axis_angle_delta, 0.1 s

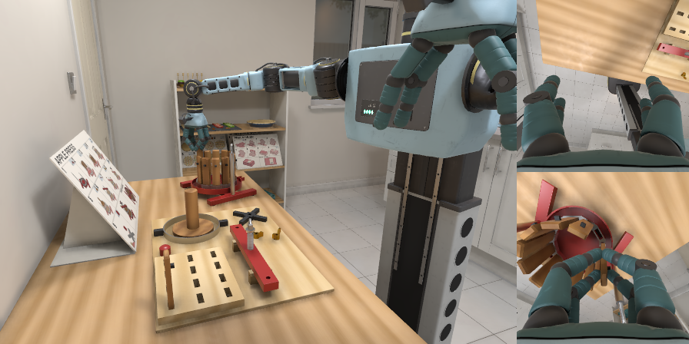R 330 -683 957, 0 0 -100, 58 -81 0, 0, tips 19 -7 129, 19 6 128, -19 12 132, -19 -9 132. L 409 290 1167, 0 0 -100, 0 -100 0, 112, tips 19 66 131, 19 -66 131, -19 -66 131, -19 66 131. Base. Camera 744 470 1212, -49 -82 -28, -86 51 0

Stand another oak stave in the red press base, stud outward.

right position: -0.1 0.2 -0.2; rotation: 0.65 0.76 0.00 0.6; thumb: 0.0 1.3 -0.7; index: 0.0 -1.9 -1.1; middle: 0.0 -2.8 -1.6; ring: 0.0 2.7 -1.7
left position: 0.0 0.0 0.0; rotation: -0.92 0.39 0.04 0.1
base: 0.0 0.0 0.0
